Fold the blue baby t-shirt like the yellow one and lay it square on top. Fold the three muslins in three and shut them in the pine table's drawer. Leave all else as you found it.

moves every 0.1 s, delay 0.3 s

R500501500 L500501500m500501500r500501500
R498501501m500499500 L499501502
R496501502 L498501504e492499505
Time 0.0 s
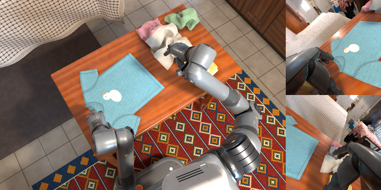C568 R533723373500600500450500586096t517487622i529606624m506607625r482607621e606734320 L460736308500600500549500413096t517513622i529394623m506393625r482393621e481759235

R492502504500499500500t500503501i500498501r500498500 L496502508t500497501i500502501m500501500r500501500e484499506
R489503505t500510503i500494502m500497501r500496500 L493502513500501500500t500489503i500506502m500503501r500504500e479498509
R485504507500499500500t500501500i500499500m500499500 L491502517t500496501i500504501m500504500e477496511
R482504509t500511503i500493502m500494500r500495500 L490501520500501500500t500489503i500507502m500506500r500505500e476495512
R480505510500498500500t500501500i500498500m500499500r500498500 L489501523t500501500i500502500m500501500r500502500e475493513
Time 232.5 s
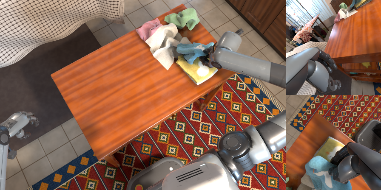C568 R570735393459561568532579447000t518543621i525559625m506558623r487549619e632659308 L388731304500600500462500407029t516476623i526431624m506430625r485430621e407680199

R495499494500494500500
R494499492499493499500
R493500491498492499500
R493501491498491499500
R494501490499491499500
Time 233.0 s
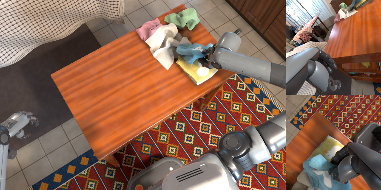C568 R568735391455562564536578449000t518543621i525559625m506558623r487549619e632659307 L388731304500600500462500407029t516476623i526431624m506430625r485430621e407680199

R495502489499492499500
R497503490498492498500
R498504492498493498500
R498505493499495499500
R499504494499496499500
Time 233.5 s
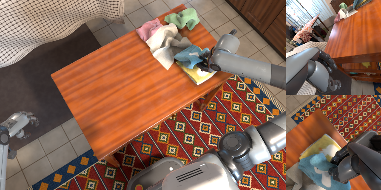C568 R564735385447565554545576453000t518543621i525559625m506558623r487549619e632658306 L388731304500600500462500407029t516476623i526431624m506430625r485430621e407680199

R500503495
R500502498500499500500
hold
hold
hold
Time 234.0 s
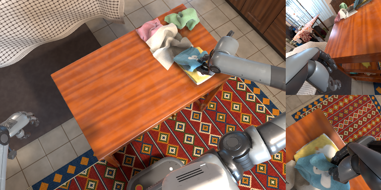C568 R563737382444567549550574456000t518543621i525559625m506558623r487549619e632658306 L388731304500600500462500407029t516476623i526431624m506430625r485430621e407680199

R501502499
R502503499500501500500
R504504498
R506505497500501500500
R507506497501502500500
R508508496501503500500
R509509496500503500500
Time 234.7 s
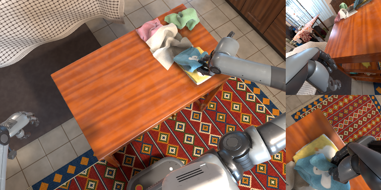C568 R564738382444567549550574455000t518543621i525559625m506558623r487549619e632658305 L388731304500600500462500407029t516476623i526431624m506430625r485430621e407680199

R509509497500503500500
R508510497500503500500
R508510497500503500500
R508511497500503500500
R507511497500503500500
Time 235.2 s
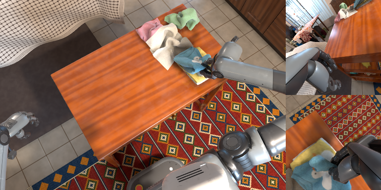C568 R569741380447567552548574453000t518543621i525559625m506558623r487549619e633656303 L388731304500600500462500407029t516476623i526431624m506430625r485430621e407680199

R507511497500503500500
R507510497500503500500
R506509498500503500500e502502498
R504508499
R503507499500501500500
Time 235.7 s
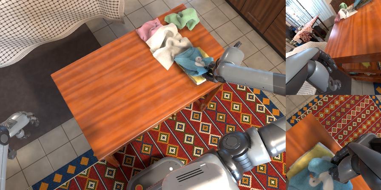C568 R573747378450567555545574451000t518543621i525559625m506558623r487549619e633655301 L388731304500600500462500407029t516476623i526431624m506430625r485430621e407680199

R502505499500501500500
R501503499500501500500
hold
R500501500
hold
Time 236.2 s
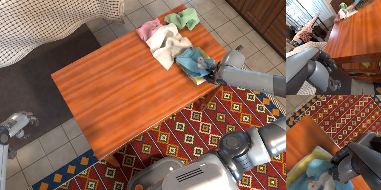C568 R575750378452567557543575449000t518543621i525559625m506558623r487549619e633656301 L388731304500600500462500407029t516476623i526431624m506430625r485430621e407680199

hold
R502501500500501500500
R505501500500503500500
R505502500500503500500
R504502500500502500500t502522489i498482493m500492497
Rt502519491i499483494m500493498r500500501
R501501500t502518492i499484494m500494498r500501501
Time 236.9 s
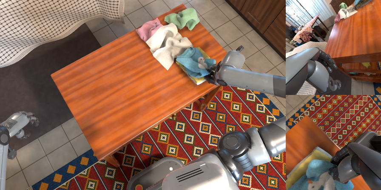C568 R576750378453567558542574448000t518543621i525559625m506558623r487549619e633656301 L388731304500600500462500407029t516476623i526431624m506430625r485430621e407680199

R501500500t501512495i499488495m500495498r500503501
Rt499500500i500496499m500499500r499508501
Rt499489502i500504500m500505501r499508500
R500501499t499488502i500505500r499509500
Rt499488502m500505500r499507501
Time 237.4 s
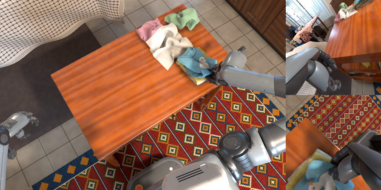C568 R578750378454567559541574447000t518542621i525559625m506558624r487551620e633655300 L388731304500600500462500407029t516476623i526431624m506430625r485430621e407680199

Rt499495501m500502500
Rt500499500
Rt500499500i500502500m500501500r500503500
Rt500498500i500503500m500503500r500504500
R500501500
hold
Rt500498500i500501500m500501500r500501500
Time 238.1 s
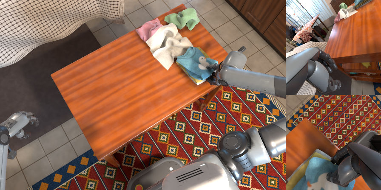C568 R578750377454567559541574447018t517530624i525564625m506564625r486564621e633655300 L388731304500600500462500407029t516476623i526431624m506430625r485430621e407680199

Rt500497500i500503500m500503500r500503500
R501500500
hold
hold
hold
Rt500498500i500501500m500501500r500501500
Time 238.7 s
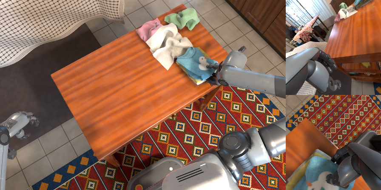C568 R578750378454567559541574447028t517525624i526569625m506569625r485569621e633655300 L388731304500600500462500407029t516476623i526431624m506430625r485430621e407680199

R501501498
R503500496499500499500i500501500r500501500
R507498491498501498500t500498500i500502500m500502500r500502500
R510496487497501498500
R511494485496501497500t500497500i500502500m500502500r500502500
R511493485495502496500
R509493489495503496500
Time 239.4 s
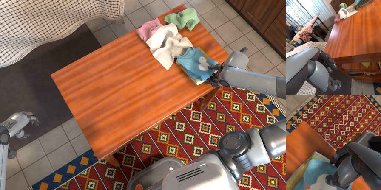C568 R580749375456569558542573445032t516523624i526571625m506571625r485571621e633654298 L388731304500600500462500407029t516476623i526431624m506430625r485430621e407680199

R506492494495503497500
R504489496495503497500
R503487497495503496500
R503485498495504496500
R502484499494504497500
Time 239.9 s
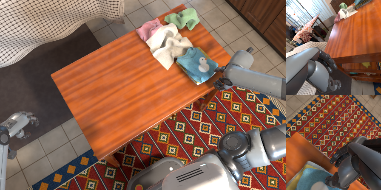C568 R585744368463576553544565438036t516520624i526573625m506573625r485573621e633651293 L388731304500600500462500407029t516476623i526431624m506430625r485430621e407680199

R501485500495503497500
R501488501496503497500
R500492501497503498500
R500495500498502499500
R500498500
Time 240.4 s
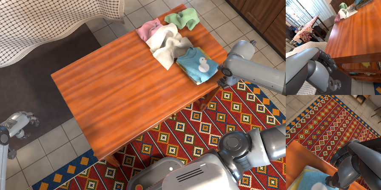C568 R587736367471583548543556429036t516520624i526573625m506573625r485573621e634651293 L388731304500600500462500407029t516476623i526431624m506430625r485430621e407680199

hold
R500501500
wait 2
R500498500e501498500 L500497500e500497500
R500492500e501492500 L500491500e500491500
R500485500e500484500 L500486500e500483500
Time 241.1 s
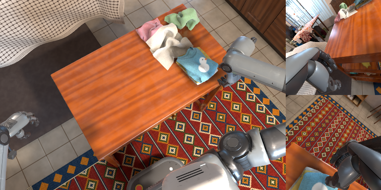C568 R587734368474585546542553427036t516520624i526573625m506573625r485573621e633652294 L388731304500600500462500407029t516476623i526431624m506430625r485430621e407680199

R500480500e500479499 L500480500e500478500
R500475500e500478498 L500475499e500476499
R500474500e500478497 L500474499e500477499
R501478499e500479498 L500478500e500479500
R501481500e500479500 L500481501e500479500
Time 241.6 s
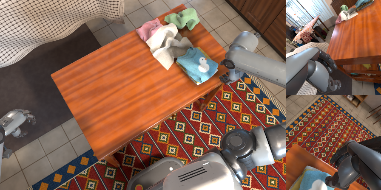C568 R587725368474585546542553427036t516520624i526573625m506573625r485573621e634646294 L388723304500600500462500407029t516476623i526431624m506430625r485430621e407674199

R500480500e500479500 L500480500e500477500
R499481500e500479500 L500480500e500477500
R500481500e500479500 L500480500e500479500
R500480500e500478500 L500480500e500479500
R500479500e500478499 L500479500e500477500
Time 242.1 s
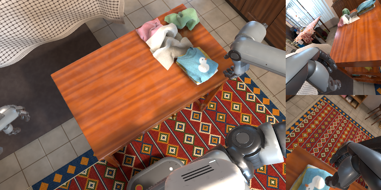C568 R587712368474585546542553427036t516520624i526573625m506573625r485573621e634634293 L388710304500600500462500407029t516476623i526431624m506430625r485430621e408661199

R500480500e500478499 L500480500e500477500
R500480500e500478499 L500480500e500478500
R500483500e500479500 L501483500e500479500
R500488500e500481501 L500488500e500481500
R500495499e500489501 L500495500
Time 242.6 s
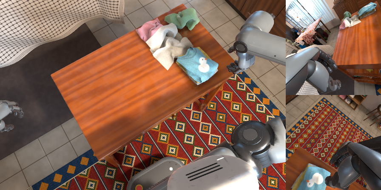C568 R587701368474585546542553427036t516520624i526573625m506573625r485573621e634622294 L388698304500600500462500407029t516476623i526431624m506430625r485430621e407650199

hold
hold
hold
hold
hold
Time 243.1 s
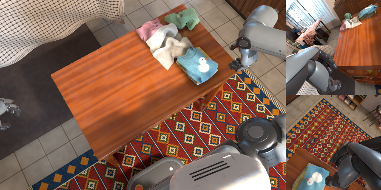C568 R587696367474585546542553427036t516520624i526573625m506573625r485573621e634615294 L388694304500600500462500407029t516476623i526431624m506430625r485430621e407642199

Rt508504500i501507500m500502500
Rt535520496i502522499m500515502r499508501
Rt550541482i505551487m500544500r498528501
Rt543557466i506557476m500563487r496547493
Rt511561457i505542475m500554481r494557478
Rt489545468m500536476r496542476
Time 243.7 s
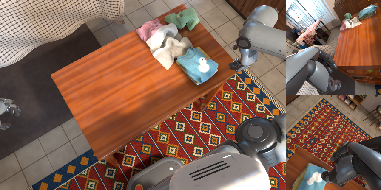C568 R587696367474585546542553427038t540531623i527588625m506583627r485578622e634615294 L388693304500600500462500407029t516476623i526431624m506430625r485430621e407642199

Rt487522484i501508492m500517485
Rt492507495
Rt495504498r500502497
R500502501499501500500r500501498
R499502501499503499500
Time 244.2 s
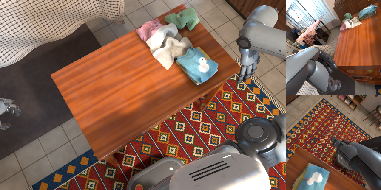C568 R587696367474585546542553427030t562600576i533642598m506652602r478643599e634615294 L388693304500600500462500407029t516476623i526431624m506430625r485430621e407642199

R498503501498505499500
R498505501497506499500
R497506502496509499500
R496507502496512498500
R496508502495513498500
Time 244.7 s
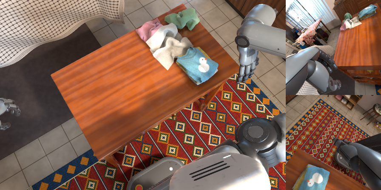C568 R586697368477586545539551423028t558603574i533643597m506653601r478644597e634615296 L388693304500600500462500407029t516476623i526431624m506430625r485430621e407642199

R496509502494513498500
R496509503494513498500
R496509503495513499500
R496509503495513499500
R496510503494513499500
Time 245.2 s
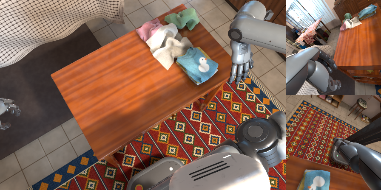C568 R585701369490591540521542412028t558603574i533643597m506653601r478644597e632619304 L388693304500600500462500407029t516476623i526431624m506430625r485430621e407642199

R495510503494514500500
R496510504494514500500
R496510504494513501500
R496510503494513501500
R497510503494513501500
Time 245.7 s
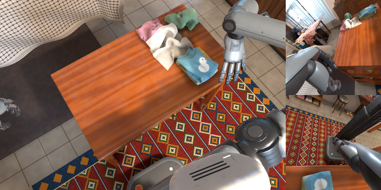C568 R583706370501595531498531405028t558603574i533643597m506653601r478644597e630625313 L388693304500600500462500407029t516476623i526431624m506430625r485430621e407642199

R497510503494513501500
R497511504494513502500
R496511504495513502500
R496511504495513502500
R497511504494513503500
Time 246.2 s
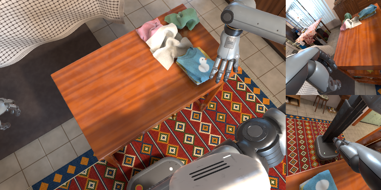C568 R581711372506598519473519406028t558603574i533643597m506653601r478644597e628630319 L388693304500600500462500407029t516476623i526431624m506430625r485430621e407642199

R497511504494513503500
R497511504495513503500
R496511504495514504500
R496511505495514504500
R497511505495513505500
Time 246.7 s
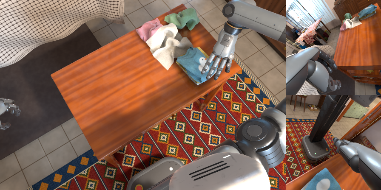C568 R579716374504600506449507414028t558603574i533643597m506653601r478644597e626634323 L388693304500600500462500407029t516476623i526431624m506430625r485430621e407642199

R497511505495513505500
R496511506495514505500
R495511506495514506500
R496511506496514506500
R496512505496513506500
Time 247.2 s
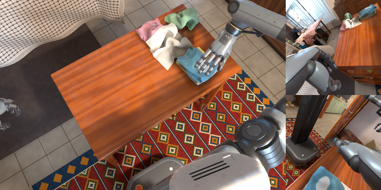C568 R576722376496600496428494431028t558603574i533643597m506653601r478644597e624638325 L388693304500600500462500407029t516476623i526431624m506430625r485430621e407642199

R496512505496513506500
R496512505497513506500
R497513505497514507500
R497514505498514507500
R497514504498513507500
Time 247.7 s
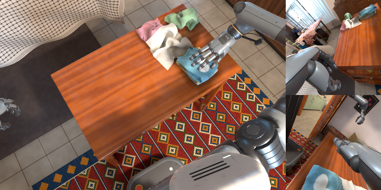C568 R574728379483598490414480453028t558603574i533643597m506653601r478644597e624643327 L388693304500600500462500407029t516476623i526431624m506430625r485430621e407642199

R497514503498512506500
R497515503499512506500e507512494
R497517503499513506500e510518489
R499518502499513506500e511519487
R499517501500512505500e511518486
